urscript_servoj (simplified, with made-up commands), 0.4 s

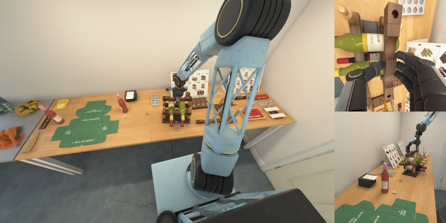R joints 23 26 21 121 -36 20 41, 684 -65 231, 29 -7 -95, 92 -23 30, 25, tips 0 -25 176, 30 22 178, 0 23 178, -30 22 178. Torso joints 576. Base. Camera 14 186 922, 61 -14 -78, -23 -97 0
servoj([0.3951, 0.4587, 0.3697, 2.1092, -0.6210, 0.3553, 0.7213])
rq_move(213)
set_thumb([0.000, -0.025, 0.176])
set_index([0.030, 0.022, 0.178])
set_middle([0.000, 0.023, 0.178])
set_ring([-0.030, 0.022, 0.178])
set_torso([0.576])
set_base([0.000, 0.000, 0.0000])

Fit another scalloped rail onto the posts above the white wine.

servoj([0.4304, 0.4366, 0.4082, 2.1063, -0.5973, 0.3841, 0.6951])
rq_move(198)
set_thumb([0.000, -0.032, 0.176])
set_index([0.030, 0.029, 0.178])
set_middle([0.000, 0.030, 0.178])
set_ring([-0.030, 0.029, 0.178])
